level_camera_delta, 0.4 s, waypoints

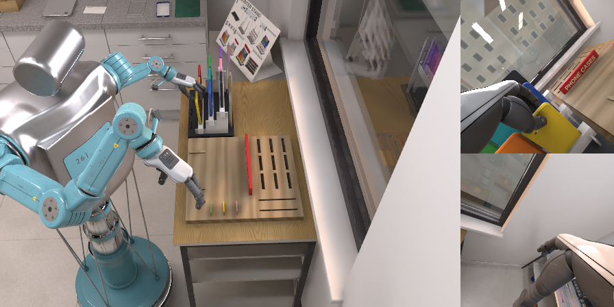R -124 859 646, 0 100 0, 84 0 -54, 96, tips 15 -12 123, 21 106 124, 4 106 125. L -158 1273 1461, 34 94 -4, -93 34 14, 21, tips 15 -38 124, 21 -75 125, 4 -74 125. Base. Camera 1466, 0 75 67, 100 0 0

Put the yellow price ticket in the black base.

R500500500 L509492499501500464501t500500500i500500500m500500500 B500500500
